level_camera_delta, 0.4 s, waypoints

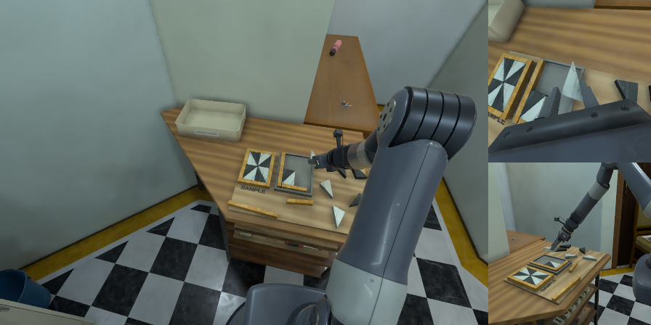R 285 655 581, -21 76 62, 95 0 32, 39. Base. Camera 750, 0 76 65, 100 0 0

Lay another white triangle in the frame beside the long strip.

R422506509500500500489 B500500500
